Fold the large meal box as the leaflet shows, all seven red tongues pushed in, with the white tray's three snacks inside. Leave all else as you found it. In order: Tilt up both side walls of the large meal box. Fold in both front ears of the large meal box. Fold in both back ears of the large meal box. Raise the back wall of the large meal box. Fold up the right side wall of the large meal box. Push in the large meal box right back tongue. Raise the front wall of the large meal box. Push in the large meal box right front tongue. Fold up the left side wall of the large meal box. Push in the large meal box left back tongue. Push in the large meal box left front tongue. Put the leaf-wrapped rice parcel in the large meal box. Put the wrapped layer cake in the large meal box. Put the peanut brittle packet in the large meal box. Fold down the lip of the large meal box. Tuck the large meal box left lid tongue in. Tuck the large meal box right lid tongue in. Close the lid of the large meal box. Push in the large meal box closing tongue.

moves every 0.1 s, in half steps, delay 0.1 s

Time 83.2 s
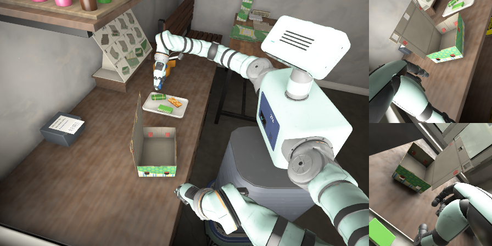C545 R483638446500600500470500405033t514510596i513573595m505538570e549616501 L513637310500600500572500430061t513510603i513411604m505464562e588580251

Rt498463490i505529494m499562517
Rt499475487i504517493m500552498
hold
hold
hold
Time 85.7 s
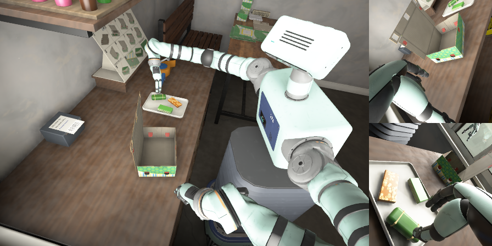C545 R478659472500600498516498401044t513510605i518567605m503567605e543623496 L513637310500600500572500430061t513510603i513411604m505464562e588580251

hold
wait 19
R504520499
R504542499
R503544500
R503538500
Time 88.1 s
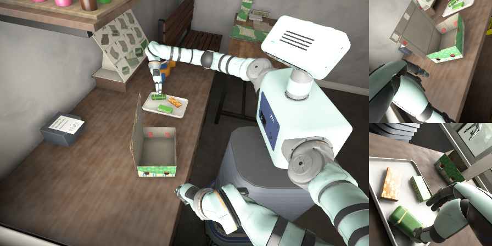C545 R479666472500600498516498401044t513511604i518568605m503568605e544627495 L513637310500600500572500430061t513510603i513411604m505464562e588580251

R503528500
R503522500
R504518499
R503516500
R503508500
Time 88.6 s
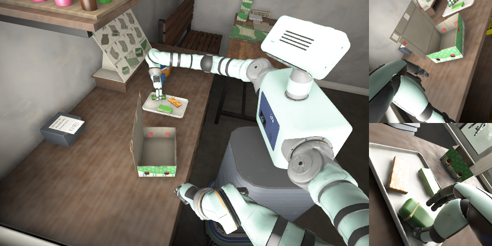C545 R479673472500600498516498401044t513511604i518568605m503568605e544631494 L513637310500600500572500430061t513510603i513411604m505464562e588580251

hold
hold
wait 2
Rt500504500i500496500m500496500
Rt500510500i500490500m500491500
Rt500512500i500488500m500488500
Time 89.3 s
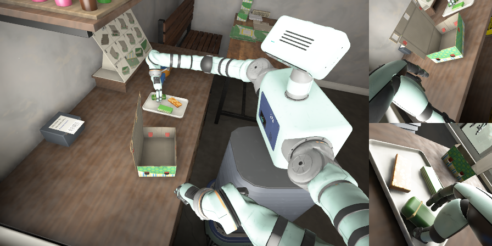C545 R479674472500600498516498401041t513513604i518566605m503566605e544631494 L513637310500600500572500430061t513510603i513411604m505464562e588580251

Rt500508500i500492500m500492500
Rt500503499i500498499m500500499
Rt501510498i499495498m500499499
Rt501516496i499492497m500497498
hold
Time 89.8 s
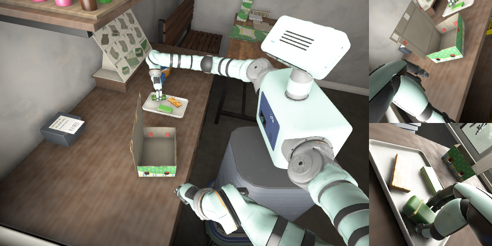C545 R479674472500600498516498401028t513519604i518559605m503560605e544631494 L513637310500600500572500430061t513510603i513411604m505464562e588580251

Rt501515497i500489498m500494499
hold
hold
Rt501515496
hold
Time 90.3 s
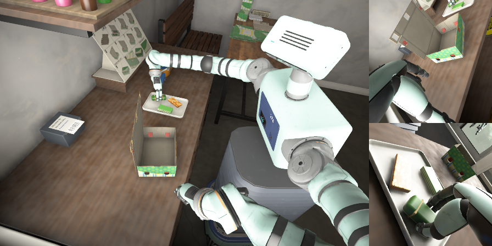C545 R479674472500600498516498401027t513519604i518559605m503559605e544631494 L513637310500600500572500430061t513510603i513411604m505464562e588580251

hold
R500494500
R500486500
R502472499
R503454497500502500500
R503440495500508500500
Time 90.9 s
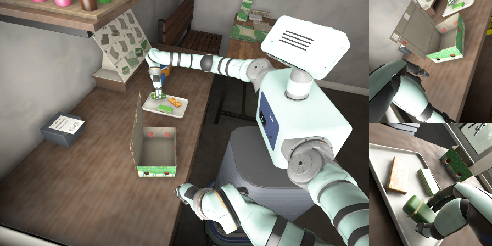C545 R478669472500600498515498401027t513519604i518559605m503559605e544628495 L513637310500600500572500430061t513510603i513411604m505464562e588580251

R502440487500520500500
R503444482500532500500
R506446479500536500500
R504448478500536500500
R505452475497536500500
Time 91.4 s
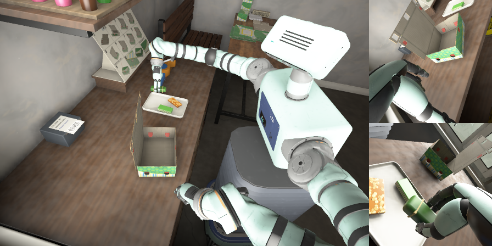C545 R479654467500600499488499401027t513519604i518559605m503559605e550622501 L513637310500600500572500430061t513510603i513411604m505464562e588580251

R506456471497536500500
R507464468500536500500
R508470464500536500500
R510476460498536501500
R512482455498538501500
